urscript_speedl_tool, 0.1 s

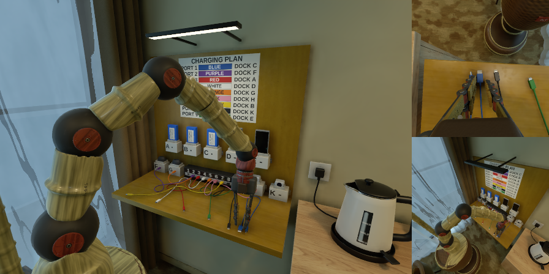R 139 525 677, -6 98 -17, -93 1 36, 24. Base. Camera 552, 0 26 97, 100 0 0

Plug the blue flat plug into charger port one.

speedl(in_tool([-0.001, 0.005, 0.019, 0.00, 0.00, 0.00]), a=5)
rq_move(208)
set_base([0.000, 0.000, 0.00])
